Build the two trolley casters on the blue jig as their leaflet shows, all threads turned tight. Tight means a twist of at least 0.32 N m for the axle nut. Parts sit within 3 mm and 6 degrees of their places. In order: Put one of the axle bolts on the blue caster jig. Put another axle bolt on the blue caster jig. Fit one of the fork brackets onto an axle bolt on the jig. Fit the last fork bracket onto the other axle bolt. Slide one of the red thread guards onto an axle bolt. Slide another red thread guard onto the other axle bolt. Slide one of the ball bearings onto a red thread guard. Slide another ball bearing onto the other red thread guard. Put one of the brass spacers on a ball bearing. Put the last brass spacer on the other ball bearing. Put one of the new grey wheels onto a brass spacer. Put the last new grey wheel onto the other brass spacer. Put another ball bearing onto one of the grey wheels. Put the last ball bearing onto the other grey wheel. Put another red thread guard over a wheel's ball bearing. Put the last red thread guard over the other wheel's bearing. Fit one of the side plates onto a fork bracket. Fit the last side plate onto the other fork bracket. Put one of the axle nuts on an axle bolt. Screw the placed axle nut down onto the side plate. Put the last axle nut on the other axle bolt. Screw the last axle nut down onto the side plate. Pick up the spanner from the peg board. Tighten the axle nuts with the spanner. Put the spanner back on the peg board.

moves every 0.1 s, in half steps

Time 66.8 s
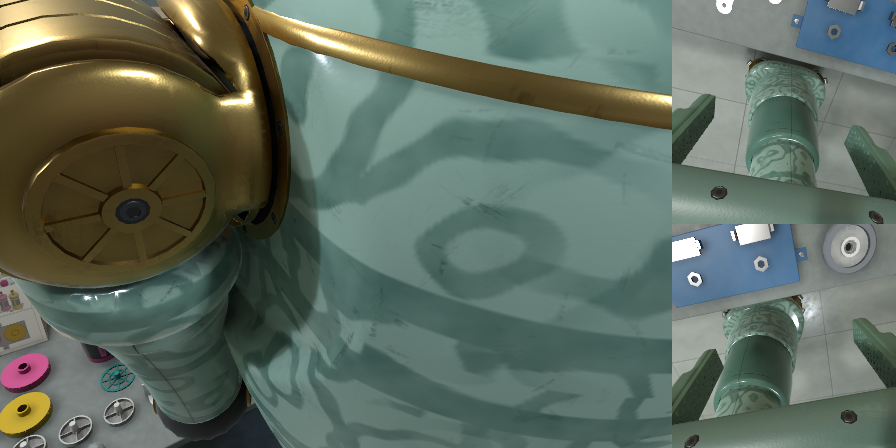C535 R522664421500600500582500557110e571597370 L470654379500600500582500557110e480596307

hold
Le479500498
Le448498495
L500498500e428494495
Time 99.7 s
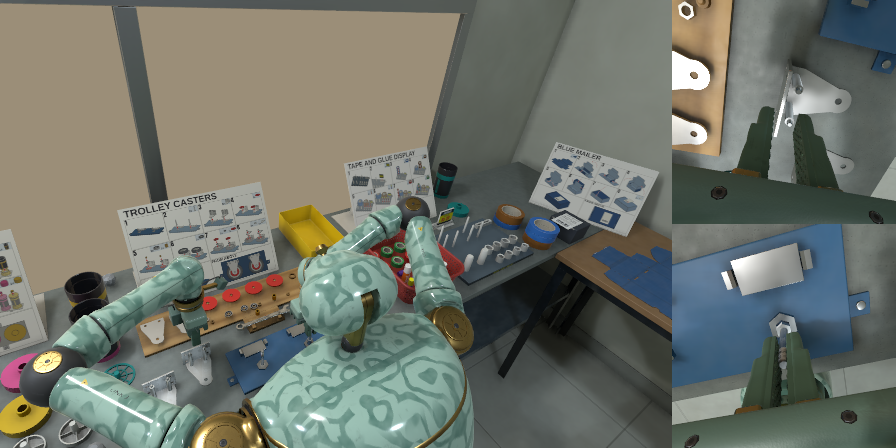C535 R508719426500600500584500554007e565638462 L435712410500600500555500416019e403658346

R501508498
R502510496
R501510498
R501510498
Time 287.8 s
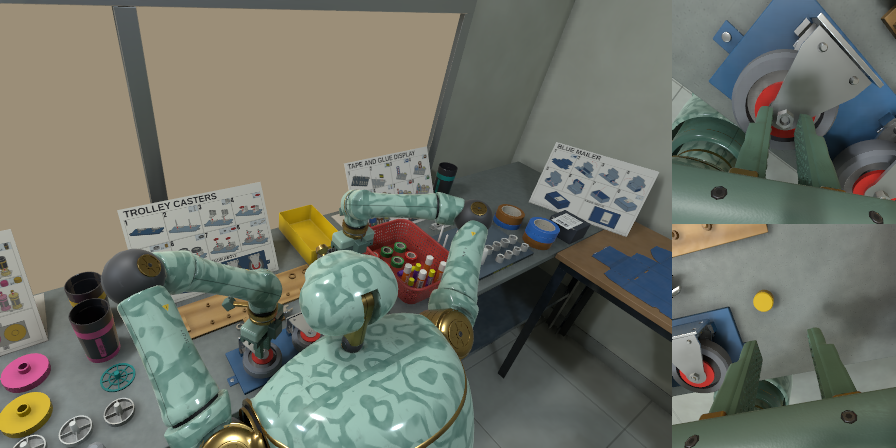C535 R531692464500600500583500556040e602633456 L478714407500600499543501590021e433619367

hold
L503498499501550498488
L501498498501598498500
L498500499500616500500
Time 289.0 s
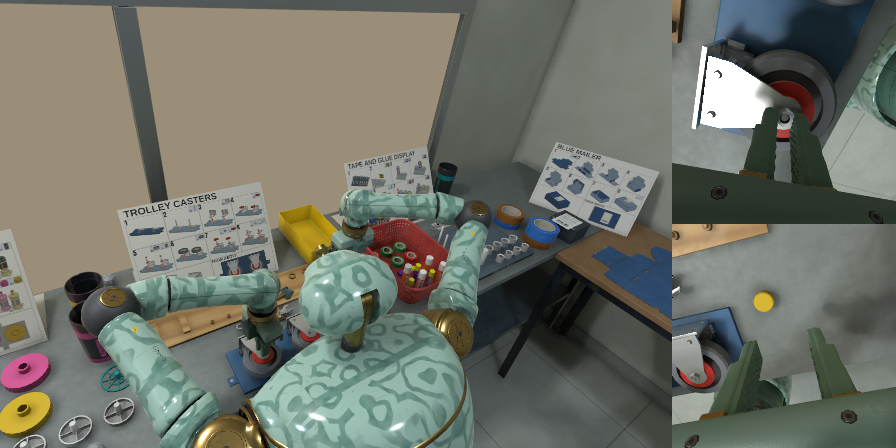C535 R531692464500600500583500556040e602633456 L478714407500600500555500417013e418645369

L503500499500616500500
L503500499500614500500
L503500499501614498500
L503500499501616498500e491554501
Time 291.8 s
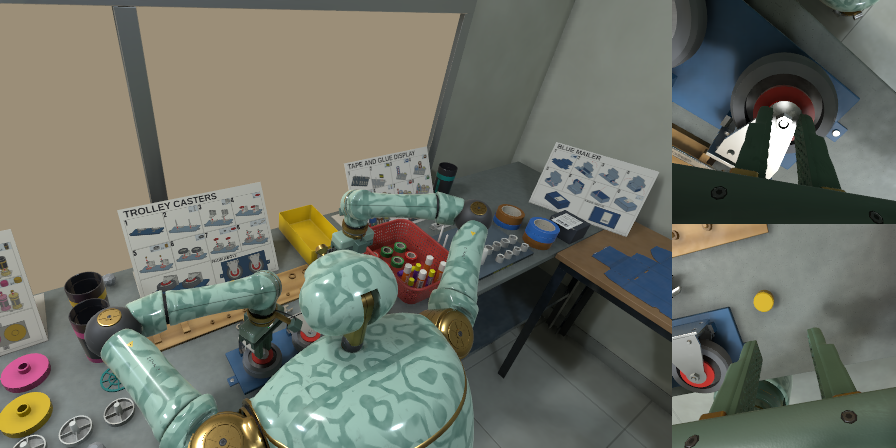C535 R531692464500600500583500556040e602633456 L478715407500600501457501410021e416657370

L501498498497384501500
L501498498498384499500
L501498498500386500500e510460498
L501498498499386502500
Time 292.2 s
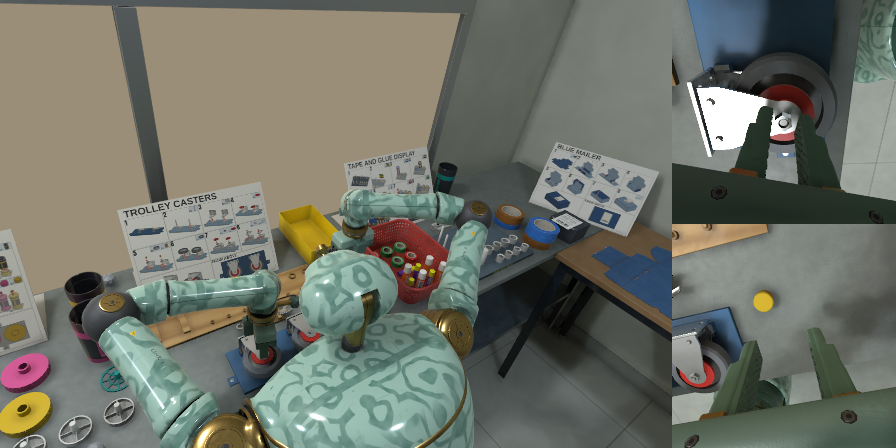C535 R531692464500600500583500556040e602633456 L478715407500600501541501409021e418647369

L501498498500386500500
L501498498500386500500
L501500498500384500500
L500500500500384500500
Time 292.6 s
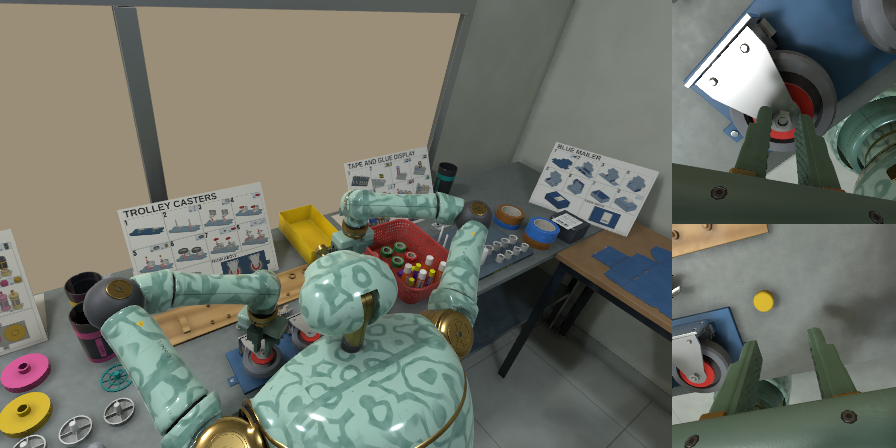C535 R531692464500600500583500556040e602633456 L478715407499600500596501473021e422636369

L501498498498384499500
L501498498498386499500
L501498498499386502500
L500498500499386502500
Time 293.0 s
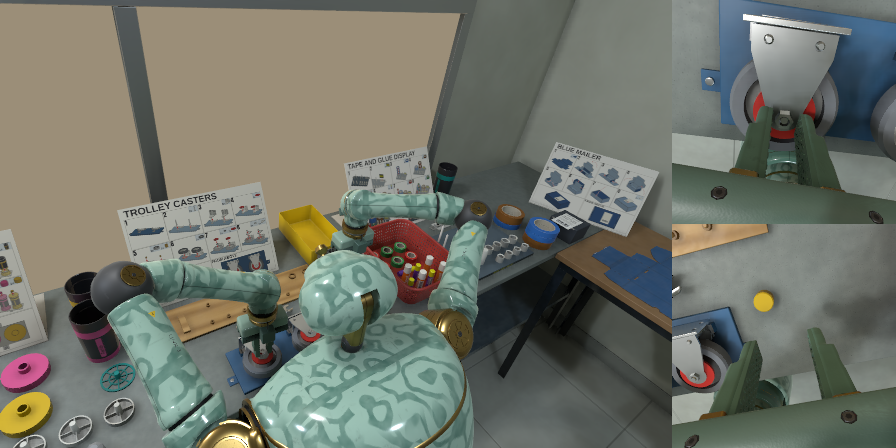C535 R531692464500600500583500556040e602633456 L478715407500600500582501557021e428626368

L501498498500394500500
L501500498500434500500
L501500498500476500500
hold
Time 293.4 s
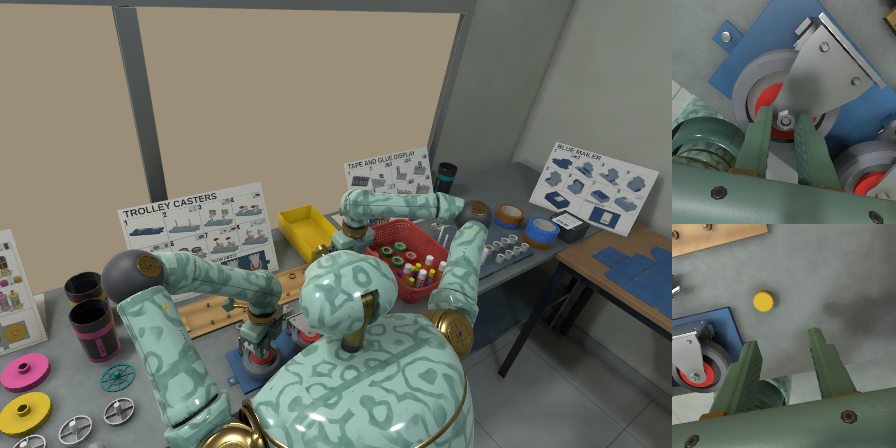C535 R531692464500600500583500556040e602633456 L478715407500600499543501590021e433620367

L500498500
L500498500500510500488
L501498498500550500500
L501500498500592500500
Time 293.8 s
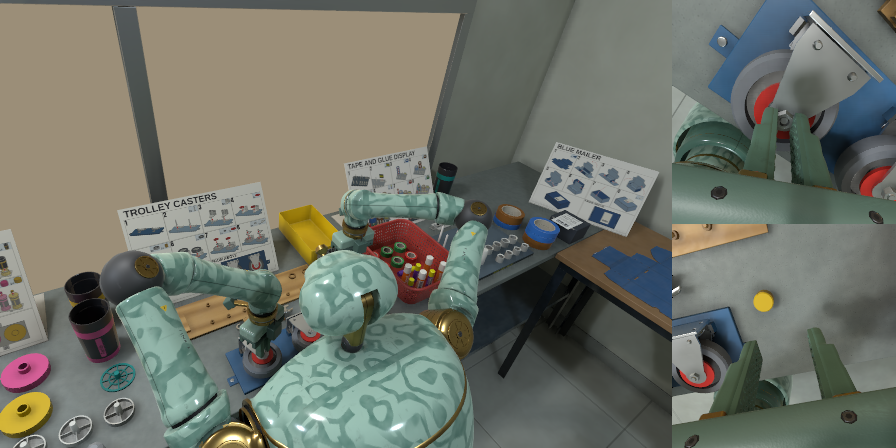C535 R531692464500600500583500556040e602633456 L478715407500600499557501582013e431622368

L500500500501612498500
L500500500501616498500
L500500500501614498500
L502500501500616500500
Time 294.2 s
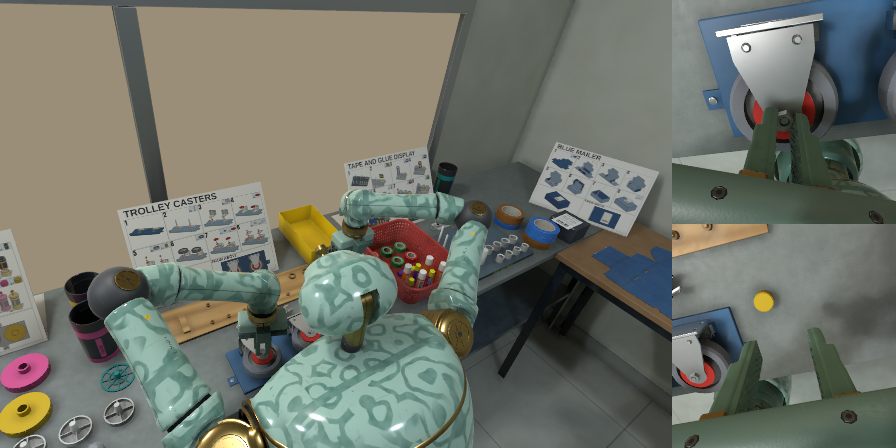C535 R531692464500600500583500556040e602633456 L478715407500600500599500511013e424632368

L503500499500616500500
L503500499501614498500
L501500498501614498500
L501500498501614498500
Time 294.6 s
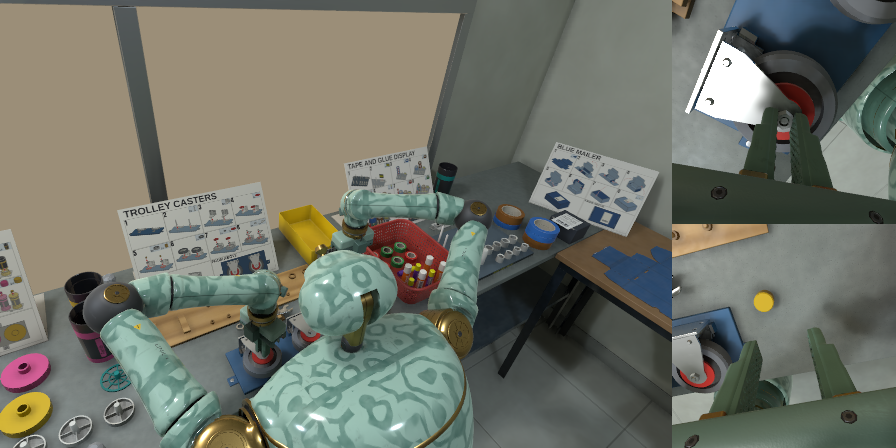C535 R531692464500600500583500556040e602633456 L478715407499600500572501431013e419643369

L503500499501614498500
L503500499501616498500
L503500499500616500500
L503500499500616500500e490550502
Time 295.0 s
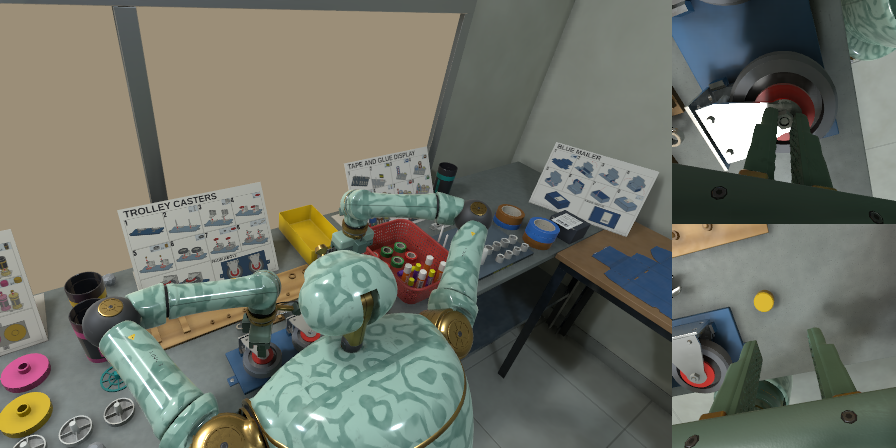C535 R531692464500600500583500556040e602633456 L478715407500600500494500400013e417652370

L503500499501616498500
L503500499501614498500
L503500499501614498500
L503500499501616498500e501552503
